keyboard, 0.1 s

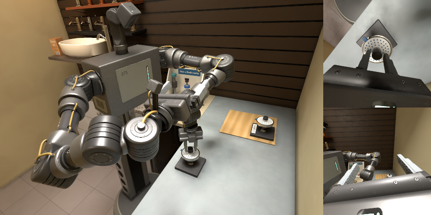R 46 217 481, 53 -17 83, 81 -19 -55, 110. L 90 680 725, 0 100 0, 100 0 6, 37. Base. Camera 803, -4 50 86, 100 9 0

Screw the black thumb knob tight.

L> x7
